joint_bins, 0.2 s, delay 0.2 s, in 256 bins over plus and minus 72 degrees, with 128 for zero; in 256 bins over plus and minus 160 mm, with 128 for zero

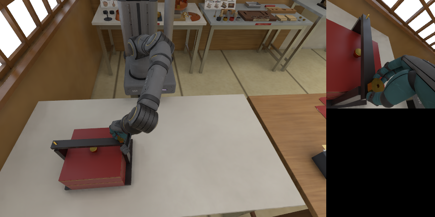R joints -27 58 -53 59 9 94 113, 528 -80 217, 1 0 -100, -63 -78 0, 25, tips 14 20 105, 21 57 106, 5 58 106. Torso joints 593. Base. Camera 840 23 754, -63 9 -77, 10 99 4

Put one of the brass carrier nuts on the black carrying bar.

116 111 128 155 114 93 102 122 127 125 128 127 133 127 128 131 128 128 128 128 128
